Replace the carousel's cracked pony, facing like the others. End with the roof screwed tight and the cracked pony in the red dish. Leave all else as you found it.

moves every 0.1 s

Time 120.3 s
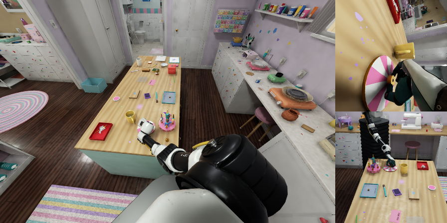C547 R454697391526582551411500546011t517528606i518565607m506543571r490540563l479539557e502626295 E456547

Rt501509497i502491497m500500497r500500497
Ri501490496m500500497l500500498
Rt500510497m500500497r500500497l500500498
hold
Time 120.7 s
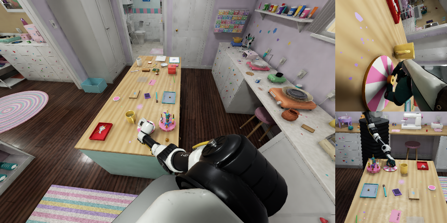C547 R454697391526582551411500546011t517529606i517565607m506544567r490540559l479540554e503626295 E456547

Rm500500497r500501497l500501498
hold
hold
Rm500501498r499501498l500501499
R500502500
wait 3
R500492500
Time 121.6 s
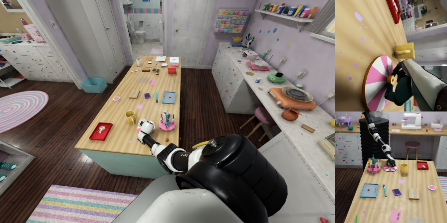C547 R454697391526582551411500546011t517529606i517565607m506545563r490542556l478541552e502626296 E456547

R501481500
R500468499
R501461498
R502454499
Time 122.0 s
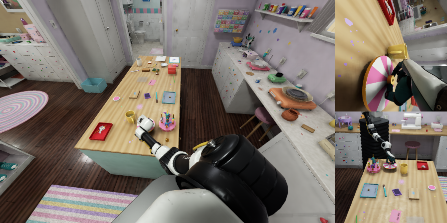C547 R455685391526582551411500546011t517529606i517565608m506545563r490542556l478541552e506629292 E456547

R506451500
R510449502
R514450502
R519452503
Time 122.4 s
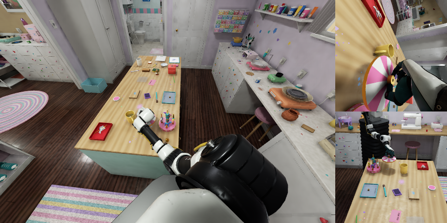C547 R458665391526582551411500546011t517529606i517565608m506545563r490542556l478541552e510630291 E456547

R524455504
R530459505
R535463505
R540470506
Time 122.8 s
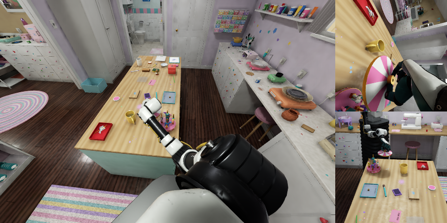C547 R471647393526582551411500546011t517529606i517565608m506545563r490542556l478541552e521630296 E456547

R544478507
R548485508
R549493508
R544503507
